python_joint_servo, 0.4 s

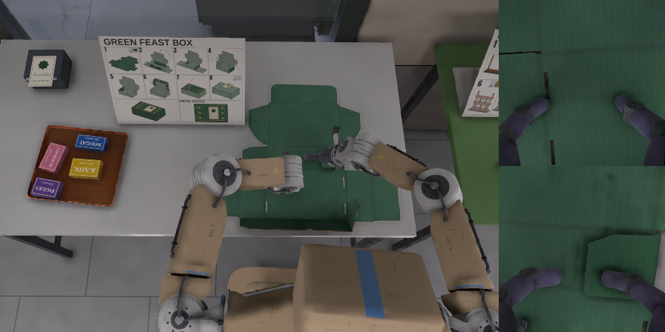R joints 88 -2 -120 56 -44 5 -118, 525 -48 21, 26 22 -94, 8 -97 -21, 40, tips 0 -29 130, 0 28 130. L joints 93 -3 -122 81 -58 -8 -94, 433 76 18, 23 0 -97, 1 -100 0, 76, tips 0 47 146, 0 -46 146. Torso joints 491. Base. Camera 29 160 1297, 34 1 -94, 5 -100 1
right.servo_j([1.530, -0.033, -2.101, 0.980, -0.760, 0.088, -2.056])
right.gripper.move(0.040)
right.move_thumb(0.000, -0.029, 0.130)
right.move_index(0.000, 0.028, 0.130)
left.servo_j([1.620, -0.044, -2.122, 1.420, -1.005, -0.131, -1.647])
left.gripper.move(0.076)
left.move_thumb(0.000, 0.047, 0.146)
left.move_index(0.000, -0.046, 0.146)
torso.move(0.491)
base.move(0.000, 0.000, 0.000)

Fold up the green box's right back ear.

right.servo_j([1.601, 0.038, -2.086, 1.071, -0.815, 0.107, -2.046])
right.gripper.move(0.039)
right.move_thumb(0.000, -0.028, 0.130)
right.move_index(0.000, 0.027, 0.130)
left.servo_j([1.597, -0.052, -2.140, 1.398, -0.989, -0.132, -1.672])
left.gripper.move(0.061)
left.move_thumb(0.000, 0.045, 0.146)
left.move_index(0.000, -0.042, 0.148)
